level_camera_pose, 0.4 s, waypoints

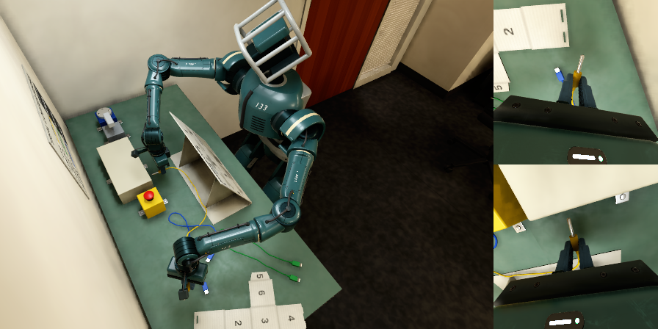R -306 1030 764, 0 100 -1, -52 1 85, 12. L -125 976 272, -3 99 -14, -98 0 21, 13. Base. Camera 1089, 5 79 62, 100 -6 0
R424758441500600499448501585012 L469744318497599486402500521013 B500500500

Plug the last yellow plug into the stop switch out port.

R424760439500600499445501584000 L469744318497599486402500521000
